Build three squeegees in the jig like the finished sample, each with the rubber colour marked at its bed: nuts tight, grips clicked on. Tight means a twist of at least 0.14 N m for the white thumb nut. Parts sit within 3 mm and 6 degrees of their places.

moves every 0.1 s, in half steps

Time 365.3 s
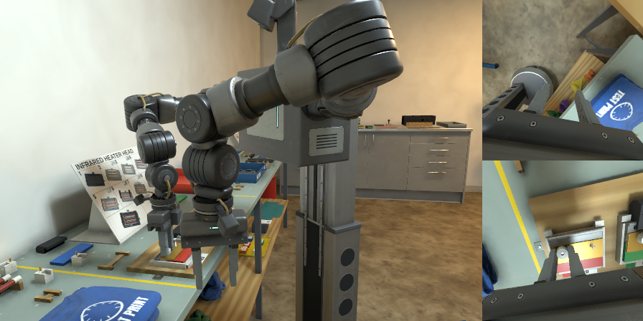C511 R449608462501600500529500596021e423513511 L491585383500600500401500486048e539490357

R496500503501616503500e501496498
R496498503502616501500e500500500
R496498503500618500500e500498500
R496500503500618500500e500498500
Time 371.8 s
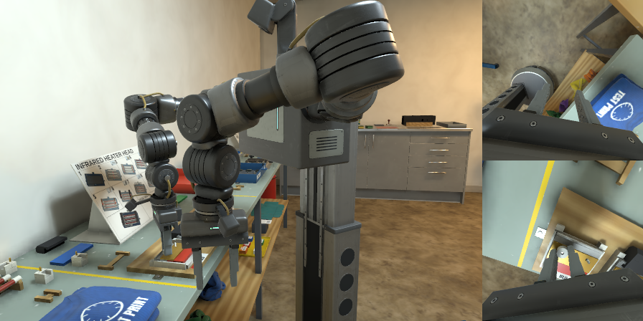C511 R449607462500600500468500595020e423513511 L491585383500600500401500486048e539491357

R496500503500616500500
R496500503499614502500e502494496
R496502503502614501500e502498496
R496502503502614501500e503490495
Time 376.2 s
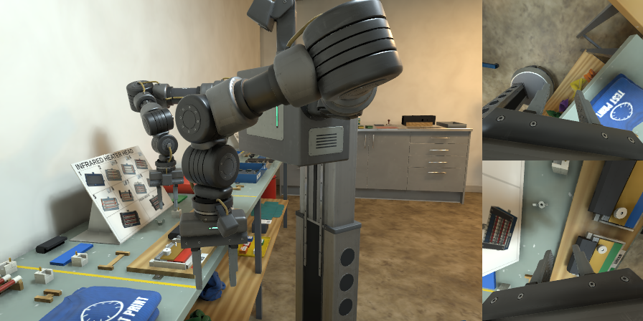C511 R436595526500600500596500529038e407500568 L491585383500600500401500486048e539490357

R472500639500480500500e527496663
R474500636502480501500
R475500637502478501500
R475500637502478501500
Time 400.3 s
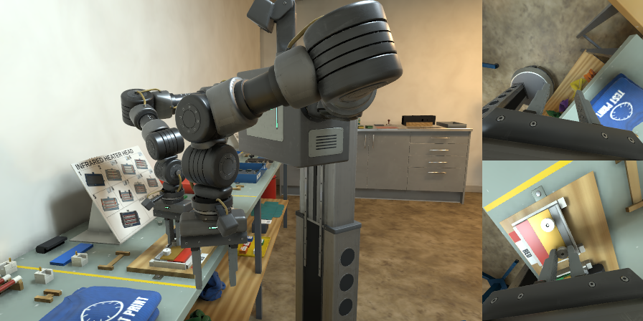C511 R452607475501600500414500551020e419509517 L491585383500600500401500486048e539491357

R502500501500616500500
R502500501500616500500
R500500500500616500500e497510505
R500500500500618500500e503494495
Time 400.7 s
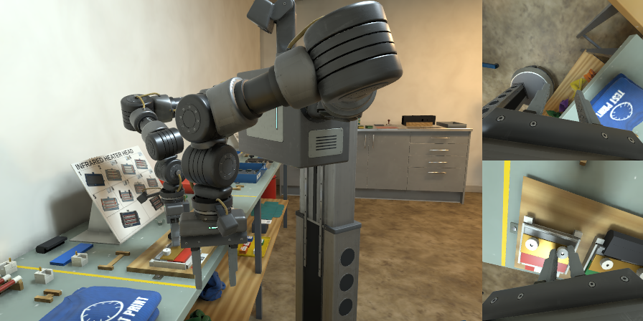C511 R452607475500600500480500598020e418513519 L491585383500600500401500486048e539491357

R500500500500616500500
R500500500500616500500e500500500
R500502500500616500500e503494495
R500502500500616500500
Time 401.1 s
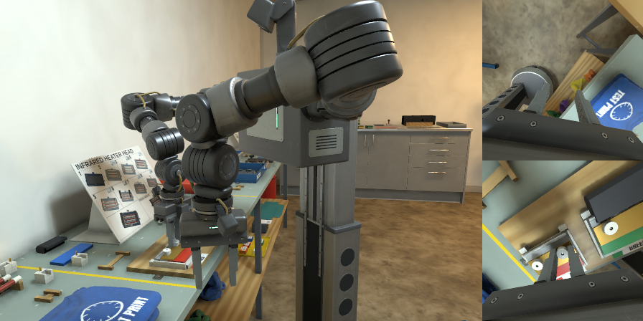C511 R452607475500600500558500581020e419512518 L491585383500600500401500486048e539491357

R500502500500618500500e500504500
R500502500500616500500e503496495
R500502500500614500500
R502502501500616500500e498508504
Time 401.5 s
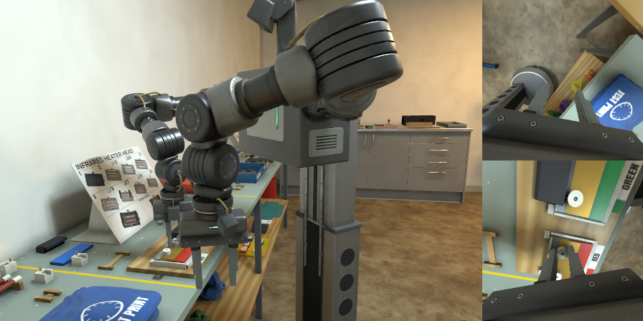C511 R452607475500600500599500512020e419512518 L491585383500600500401500486048e539491357

R502502501500614500500e503496495
R502502501500598500500
R502502501500572500514e500500500
R502502501500520500509
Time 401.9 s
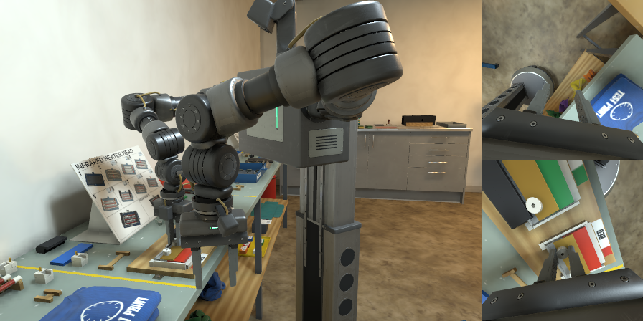C511 R452607475500600500588500453029e419512518 L491585383500600500401500486048e539491357

R502502501500468500500
R500498500500424500500
R499498502500400500500e503478493
R500498500500390500500
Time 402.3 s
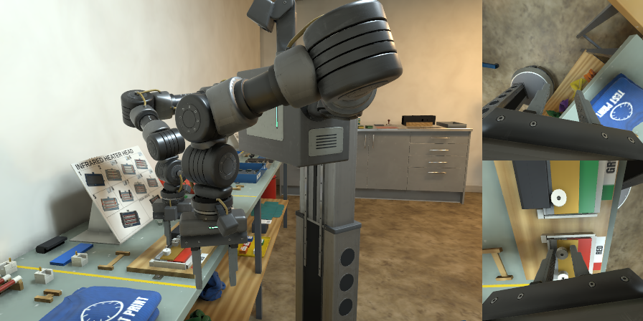C511 R452607476500600500600500506029e419510517 L491585383500600500401500486048e539491357

R498500499500390500500
R500502500500390500500
R500500500500390500500e504474491
R499498502500388500500
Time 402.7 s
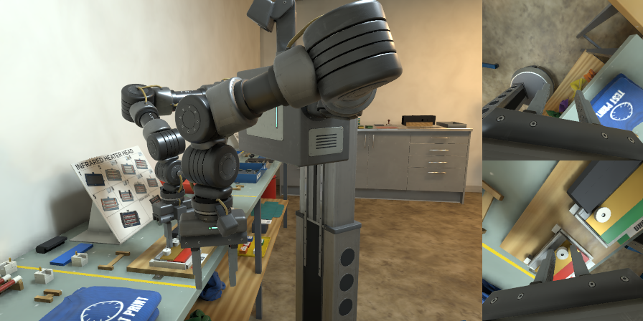C511 R452608475500600500566500575029e420506515 L491585383500600500401500486048e539491357

R500498500500390500500
R500498500500390500500
R500500500500390500500e508480488
R500500500500388500500
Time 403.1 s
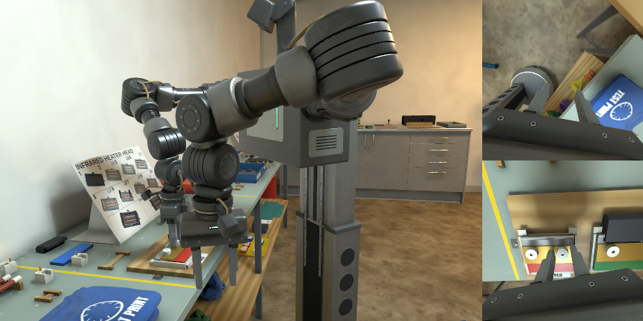C511 R452607475500600500493500600029e421501513 L491585383500600500401500486048e539491357

R502500501500388500500e508474488
R502500501500390500500
R500498500500388500500e505488494
R499500502500388500500e499502502
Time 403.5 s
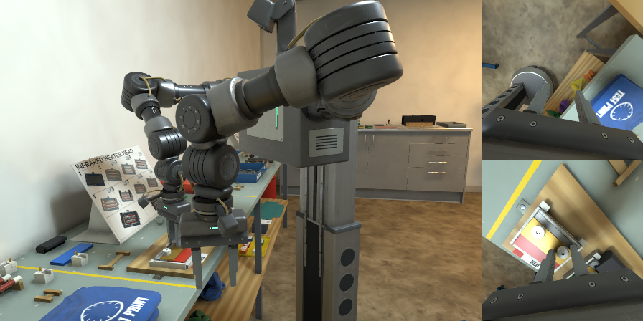C511 R452607475500600500424500565029e423497511 L491585383500600500401500486048e539491357

R499500502500388500500
R499500502500388500500e500502500
R500500500500388500500
R500500500500390500500e500498500
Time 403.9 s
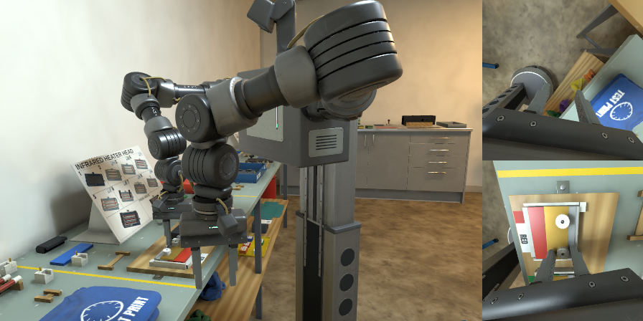C511 R452607476500600500400500491029e423497511 L491585383500600500401500486048e539491357

R500500500500388500500e500502500
R500498500500390500500
R500500500500390500500e500504500
R500500500500388500500
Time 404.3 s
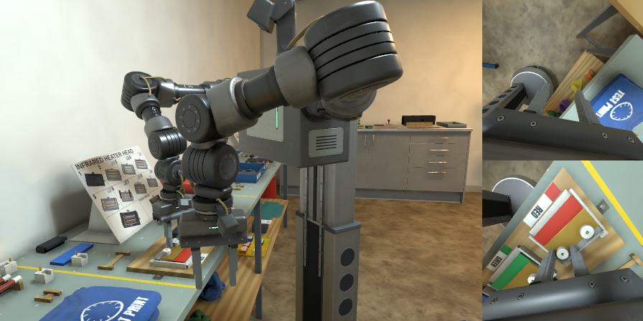C511 R452607475500600500437500423029e423497511 L491585383500600500401500486048e539491357

R502500501501390498500e500498500
R500498500500390500500e499506502
R500500500500396500486
R499500502500426500500
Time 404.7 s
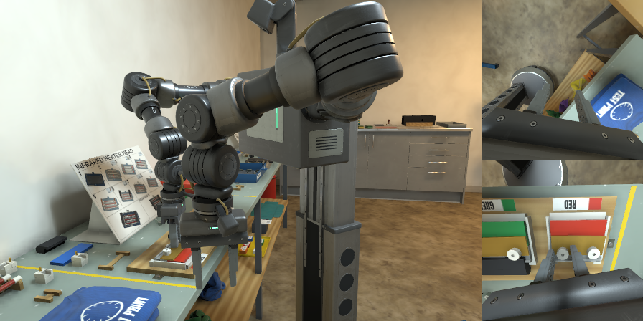C511 R452607475500600500506500400029e423498511 L491585383500600500401500486048e539491357

R499500502500460500500
R502500501500484500500
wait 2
R500500500500500500493
hold
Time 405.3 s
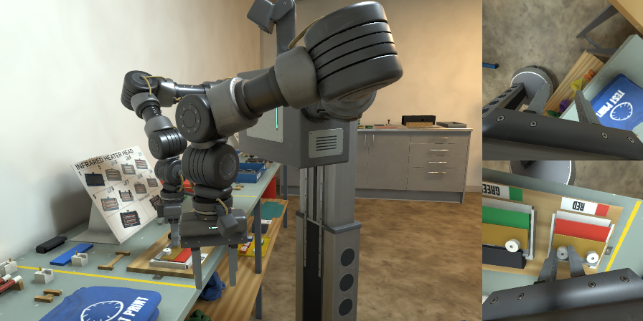C511 R452607476500600500518500402021e423496511 L491585383500600500401500486048e539491357

R500500500500500500504
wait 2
R500500500500524500500
R500500500500550500500
R500500500500580500500
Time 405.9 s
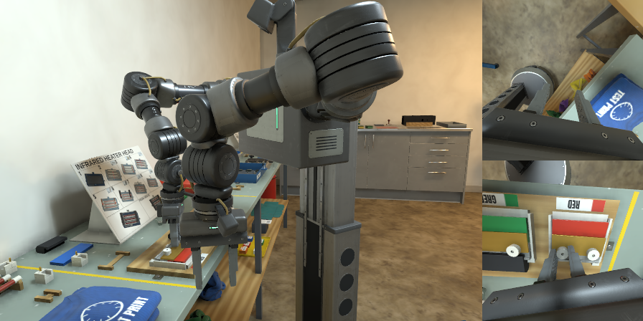C511 R452607476500600500501500400021e423498511 L491585383500600500401500486048e539491357

R500500500500602500500
R500500500500614500500
R502500501500616500500
R502500501500616500500
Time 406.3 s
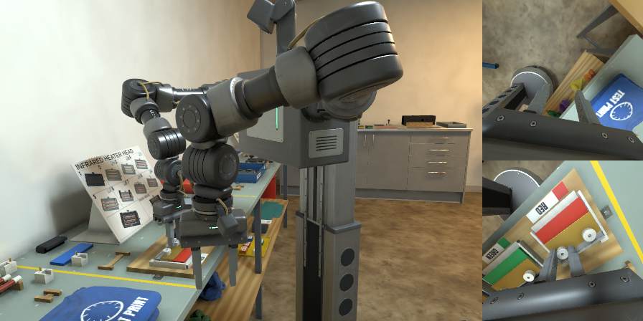C511 R452607476500600500431500428021e421503514 L491585383500600500401500486048e539491357

R502500501500616500500
R500500500498618499500e493520510
R500500500498616499500
R501500498500616500500
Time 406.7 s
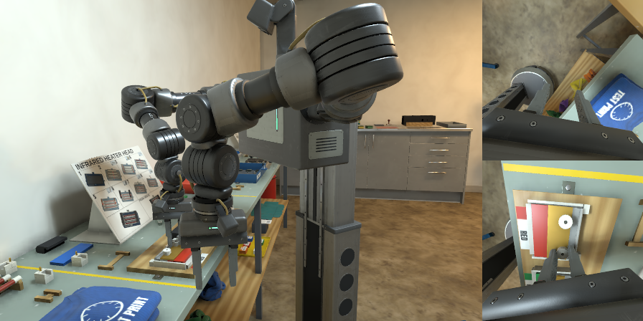C511 R452607476500600500400500502021e419507516 L491585383500600500401500486048e540492357

R501500498500616500500
R502500501500616500500
R500500500500618500500
R500502500500616500500e498518508
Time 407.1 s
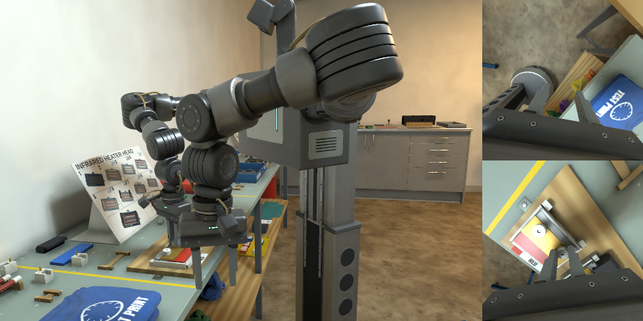C511 R452607476500600500434500575021e418512518 L491585383500600500401500486048e540492357

R500502500500618500500e499496502
R500502500500618500500
R500502500500616500500e499504502
R500502500500616500500e502494496
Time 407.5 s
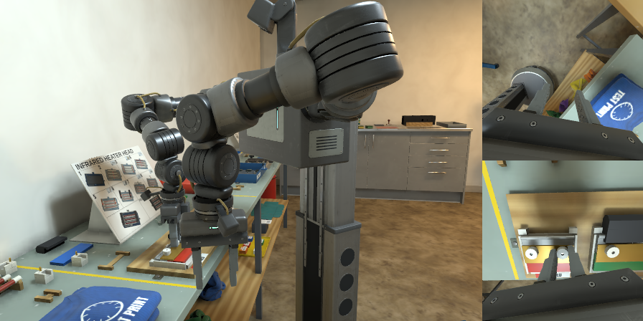C511 R452607475500600500512500599021e418513519 L491585383500600500401500486048e539491357

R500502500500614500500
R500502500500614500500e498506504
R500502500500618500500e500502500
R502502501500618500500e502498496
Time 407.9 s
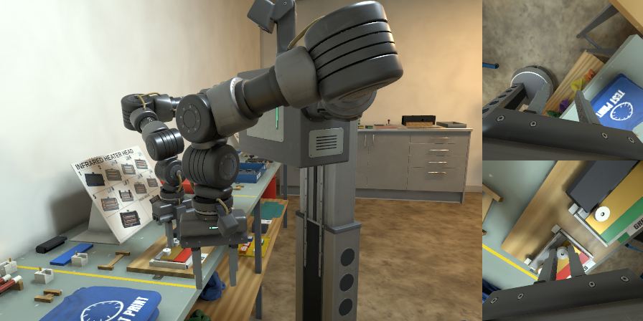C511 R452607475500600500581500559021e418512519 L491585383500600500401500486048e539491357

R502502501500616500500
R502502501500614500500e501500498
R500502500500612500500e503494495
R502502501500596500500
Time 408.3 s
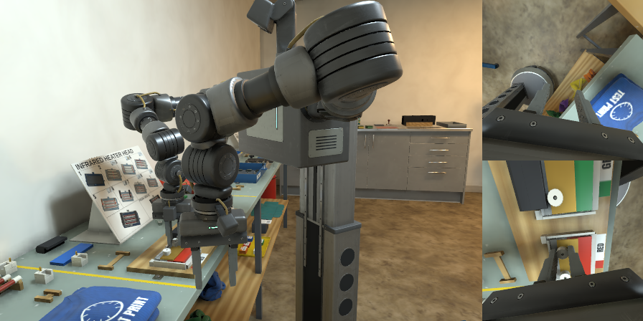C511 R452607475500600500598500481021e419512518 L491585383500600500401500486048e539491357

R502502501500572500515
R502502501500520500508
R502502501500468500500e503492495
R500500500500426500500
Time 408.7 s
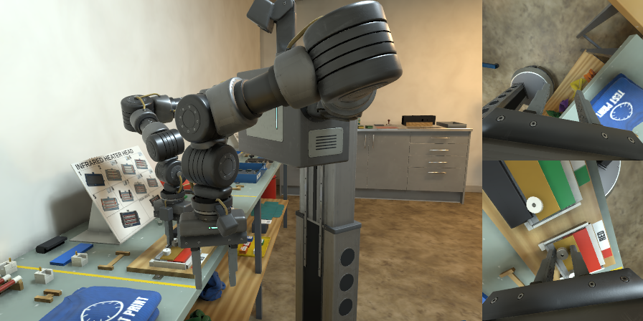C511 R452608476500600500593500462029e419513518 L491585383500600500401500486048e539491357

R500498500500402500500
R499500502500392500500e501476494
R500498500500390500500
R500498500500388500500
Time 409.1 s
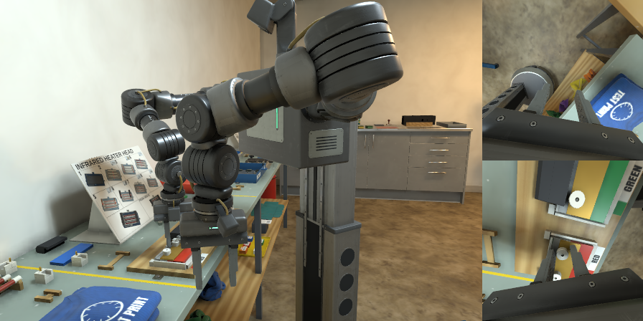C511 R452608476500600500594500534029e419508517 L491585383500600500401500486048e540491357

R500498500500388500500
R500500500500388500500e505478489
R499500502500390500500
R500500500500392500500
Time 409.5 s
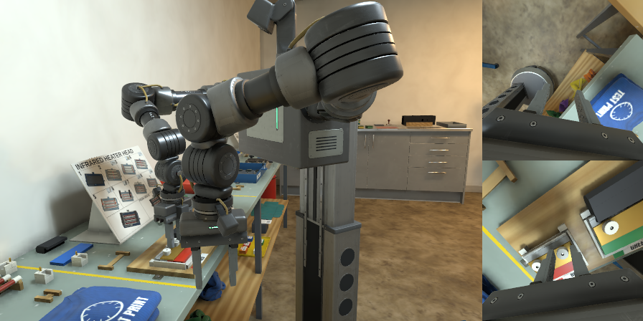C511 R452608475500600500542500591029e420504515 L491585383500600500401500486048e540491357

R502500501500390500500e508480488
R500500500500390500500
R500498500500390500500e508474488
R500500500500390500500
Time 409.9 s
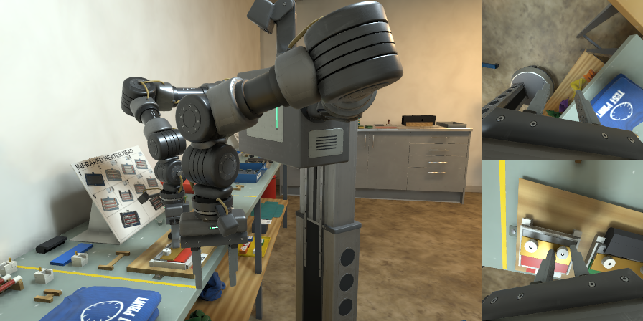C511 R452608475500600500466500594029e422500513 L491585383500600500401500486048e539491357

R500498500500388500500
R500500500500390500500e500500500
R499500502500390500500
R499500502500390500500e500500500
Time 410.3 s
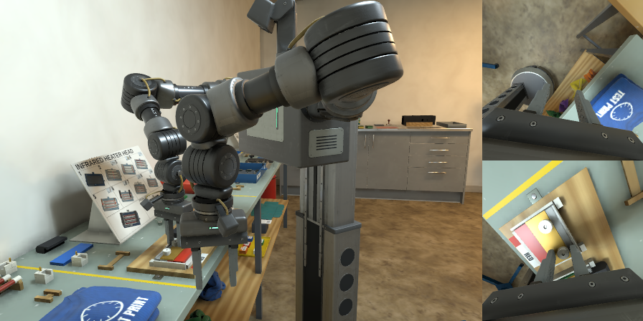C511 R452608475500600500409500542029e422498511 L491585383500600500401500486048e539491357

R499500502500390500500e500498500
R502500501500390500500
R500500500500390500500e500500500
R500498500500388500500e500500500
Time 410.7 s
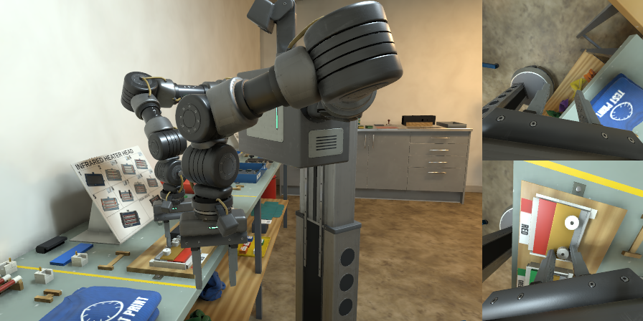C511 R452608476500600500406500466029e423497511 L491585383500600500401500486048e539491357

R500500500501388498500
R500500500500388500500e500504500
R500500500500390500500
R502500501500390500500e500500500
